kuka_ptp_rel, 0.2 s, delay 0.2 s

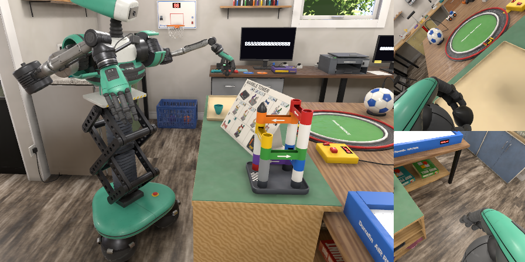R joints 78 63 -48 92 -110 91 -123, 560 -349 1074, -8 33 -94, 85 -47 -24, 96, tips 15 -12 123, 21 106 124, 4 106 125, -13 107 122, -28 104 102. L joints 123 130 -95 103 74 -72 2, 252 681 999, -1 1 -100, -86 -51 0, 27, tips 15 -24 124, 23 -67 125, 5 -66 125, -10 -43 56, -22 -42 51. Torso joints 255. Base. Camera 1242 -855 1338, -58 72 -38, 78 63 0

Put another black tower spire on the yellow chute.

R: PTP_REL {A1 0.00, A2 0.03, A3 0.02, A4 0.08, A5 0.01, A6 0.02, A7 0.04}
L: PTP_REL {A1 0.08, A2 -5.17, A3 2.07, A4 3.13, A5 -0.61, A6 -4.30, A7 7.52}
L: GRIP(12.3)
L: SET_thumb({thumb_x -0.1, thumb_y -1.1, thumb_z -1.0})
L: SET_index({index_x -0.1, index_y 0.0, index_z -1.0})
